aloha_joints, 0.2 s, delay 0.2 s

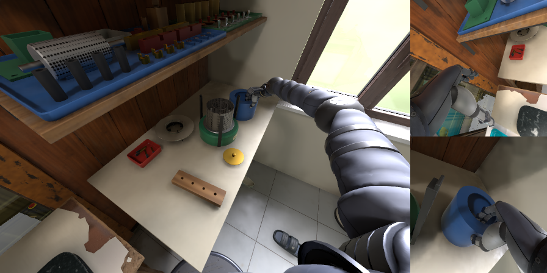R joints 87 38 -110 36 112 -29 -7, 778 -436 113, 17 0 -99, 99 0 17, 23, tips 15 29 124, 24 67 125, 7 66 125, -9 40 59, -21 40 54. L joints 125 94 -63 124 105 -110 33, 300 399 432, 0 0 -100, -100 0 0, 96, tips 15 12 123, 21 -106 124, 4 -106 125, -13 -107 122, -28 -104 102. Torso joints 679. Base. Head -13 46. Camera 129 -19 592, 68 -16 -72, -23 -97 0
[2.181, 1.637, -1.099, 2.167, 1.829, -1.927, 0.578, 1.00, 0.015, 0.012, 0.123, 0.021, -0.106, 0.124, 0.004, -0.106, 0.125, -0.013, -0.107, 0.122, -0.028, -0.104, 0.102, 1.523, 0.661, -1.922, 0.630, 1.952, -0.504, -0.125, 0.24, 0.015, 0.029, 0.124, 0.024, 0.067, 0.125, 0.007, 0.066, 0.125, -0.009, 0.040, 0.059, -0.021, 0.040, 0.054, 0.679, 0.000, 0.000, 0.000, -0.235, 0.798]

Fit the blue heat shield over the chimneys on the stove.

[2.182, 1.640, -1.098, 2.168, 1.831, -1.928, 0.576, 1.00, 0.015, 0.012, 0.123, 0.021, -0.106, 0.124, 0.004, -0.106, 0.125, -0.013, -0.107, 0.122, -0.028, -0.104, 0.102, 1.549, 0.675, -1.932, 0.660, 1.932, -0.509, -0.097, 0.08, 0.016, 0.040, 0.121, 0.023, 0.060, 0.123, 0.006, 0.061, 0.123, -0.010, 0.042, 0.056, -0.021, 0.040, 0.052, 0.679, 0.000, 0.000, 0.000, -0.233, 0.798]
